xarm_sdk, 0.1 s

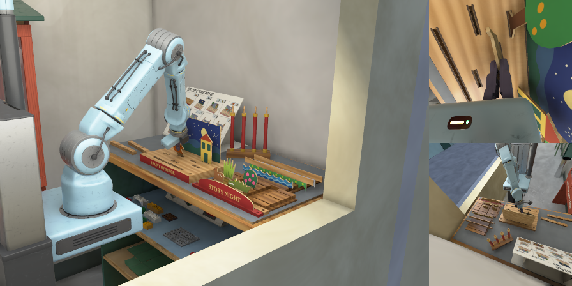R 568 217 87, 35 41 -84, 93 -2 38, 3. Camera -467 -1149 603, 64 71 -28, 75 -67 1
arm.set_servo_cartesian([567.7, 217.1, 87.1, 155.8, -22.9, 98.8])
arm.set_gripper_position(32)

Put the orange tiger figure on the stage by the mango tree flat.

arm.set_servo_cartesian([567.0, 216.4, 86.1, 155.7, -22.9, 98.8])
arm.set_gripper_position(0)
